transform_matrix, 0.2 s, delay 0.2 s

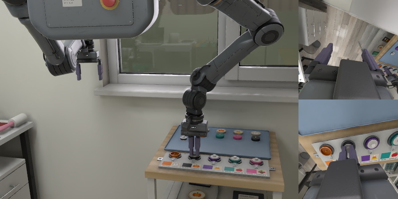R 283 -260 36, 0 0 -100, -15 -99 0, 12. L 599 229 264, 0 0 -100, 0 -100 0, 94. Base. Camera -943 -260 586, 95 13 -27, 12 -99 -4
right matrix: 0.989 -0.151 0.004 0.283 -0.151 -0.989 0.003 -0.260 0.003 -0.003 -1.000 0.036; gripper: 0.012
left matrix: 1.000 0.000 0.000 0.599 0.000 -1.000 0.000 0.229 0.000 0.000 -1.000 0.264; gripper: 0.094
base: 0.000 0.000 0.000

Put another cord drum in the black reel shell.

right matrix: 0.989 -0.151 0.004 0.283 -0.151 -0.989 0.003 -0.260 0.004 -0.004 -1.000 0.035; gripper: 0.026
